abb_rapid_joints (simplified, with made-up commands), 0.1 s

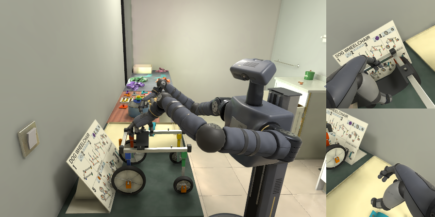R joints 5 65 35 95 85 -88 4, 457 -519 1002, 7 35 -93, 100 -3 6, 54, tips 15 13 125, 24 82 125, 6 81 125, -10 41 65, -21 39 59. L joints 104 7 -87 86 71 -73 75, 558 -127 1045, -2 -19 -98, -98 20 -2, 77, tips 15 -1 124, 24 -92 125, 6 -92 125, -10 -40 64, -21 -39 58. Torso joints 614. Base. Camera 697 803 1523, -24 -91 -35, -97 25 1
T_ROB_R: MoveAbsJ [4.8,65.4,34.6,94.8,85.3,-88.2,4.2], v10, fine, tool0;
T_ROB_R: g_MoveTo 54.1;
T_ROB_R: Set_thumb [15.2,12.8,124.8];
T_ROB_R: Set_index [23.8,82.5,125.3];
T_ROB_R: Set_middle [6.1,81.3,125.2];
T_ROB_R: Set_ring [-9.9,40.5,65.1];
T_ROB_R: Set_little [-21.3,39.3,58.8];
T_ROB_L: MoveAbsJ [104.0,7.1,-86.7,85.8,71.1,-73.1,75.0], v10, fine, tool0;
T_ROB_L: g_MoveTo 76.5;
T_ROB_L: Set_thumb [14.9,-0.6,124.4];
T_ROB_L: Set_index [23.5,-92.1,125.2];
T_ROB_L: Set_middle [6.4,-92.2,125.4];
T_ROB_L: Set_ring [-9.7,-40.0,64.2];
T_ROB_L: Set_little [-21.3,-38.8,57.8];
Set_torso [614.1];
Set_base [0.0,0.0,0.0];

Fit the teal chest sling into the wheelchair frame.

T_ROB_R: MoveAbsJ [-2.2,59.9,44.7,96.1,79.3,-90.1,0.1], v500, fine, tool0;
T_ROB_R: g_MoveTo 60.5;
T_ROB_R: Set_thumb [15.5,9.0,124.5];
T_ROB_R: Set_index [23.8,85.1,125.4];
T_ROB_R: Set_middle [6.1,84.5,125.0];
T_ROB_R: Set_ring [-9.9,40.7,65.9];
T_ROB_R: Set_little [-21.4,39.3,58.7];
T_ROB_L: MoveAbsJ [105.7,6.7,-85.4,84.5,73.0,-74.4,73.6], v150, fine, tool0;
T_ROB_L: g_MoveTo 75.7;
T_ROB_L: Set_thumb [15.0,-1.8,124.4];
T_ROB_L: Set_index [23.5,-92.3,125.2];
T_ROB_L: Set_middle [6.4,-92.4,125.4];
T_ROB_L: Set_ring [-9.8,-40.0,64.8];
T_ROB_L: Set_little [-21.1,-39.1,59.4];
Set_base [-0.1,0.0,0.0];
